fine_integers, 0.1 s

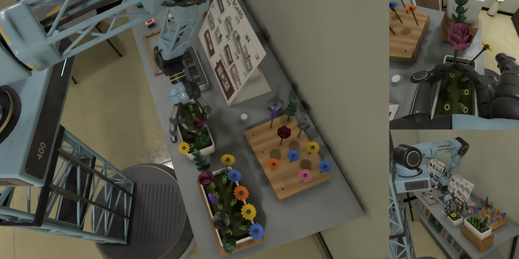R 410 210 125, 32 -74 -59, -90 -44 7, 2, tips 0 -14 175, 30 100 173, 0 11 178, -30 100 173. Camera 568 -251 1094, -16 42 -90, 99 4 -16
41017,21045,12536,20645,-12336,9902,242,0,-1437,17533,3035,9980,17332,0,1135,17768,-3034,9963,17342

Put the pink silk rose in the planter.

41044,21046,12538,20655,-12343,9896,640,0,-1749,17533,3034,9988,17325,0,1346,17768,-3034,9970,17335
